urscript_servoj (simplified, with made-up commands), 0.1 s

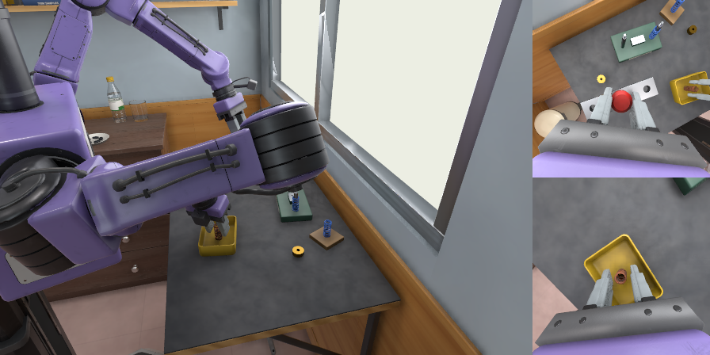R joints 108 25 57 132 47 63 58, 354 -10 41, 26 22 -94, 64 -77 0, 33. L joints 154 12 8 107 16 -41 132, 533 181 186, 22 -30 -93, -82 -58 0, 33. Torso joints 716. Base. Camera 143 -639 558, 43 75 -50, 86 -50 -2
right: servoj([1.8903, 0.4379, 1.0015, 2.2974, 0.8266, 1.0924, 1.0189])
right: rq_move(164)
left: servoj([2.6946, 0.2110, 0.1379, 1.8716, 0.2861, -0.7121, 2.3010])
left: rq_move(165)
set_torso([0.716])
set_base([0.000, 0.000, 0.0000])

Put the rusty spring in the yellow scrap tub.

right: servoj([1.9518, 0.4726, 1.0458, 2.3223, 0.9216, 1.1138, 0.9570])
left: servoj([2.6975, 0.2115, 0.1375, 1.8734, 0.2862, -0.7125, 2.3013])
left: rq_move(194)
